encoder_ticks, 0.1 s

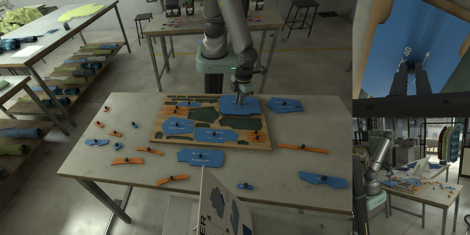R joints 8 32 31 124 -32 32 -71, 433 128 44, 0 0 -100, 89 46 0, 11. Torso joints 522. Base. Camera 1103 19 616, -68 -21 -71, -18 98 -12
2144,2415,2403,3459,1685,2410,1242,11,522,0,0,2048

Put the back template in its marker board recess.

2143,2416,2402,3459,1684,2409,1245,0,522,0,0,2048
